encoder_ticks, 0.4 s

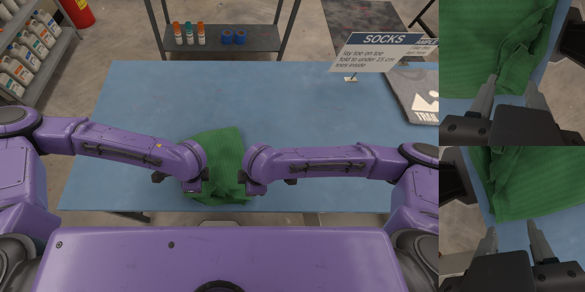R joints 59 46 91 140 -85 -113 39, 280 -96 934, 4 1 -100, 100 1 4, 48. L joints 80 38 74 135 -85 -96 40, 288 73 929, 4 -1 -100, -100 -1 -4, 48. Torso joints 840. Base. Head 0 63. Camera 113 0 1535, 45 0 -89, 0 -100 0
2722,2568,3086,3635,1079,765,2494,48,2958,2483,2889,3587,1084,954,2506,48,840,0,0,2048,2048,2765

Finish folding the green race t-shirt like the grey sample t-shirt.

2752,2573,3099,3638,1117,757,2492,48,2979,2489,2903,3568,1111,957,2476,48,839,0,0,2048,2048,2765
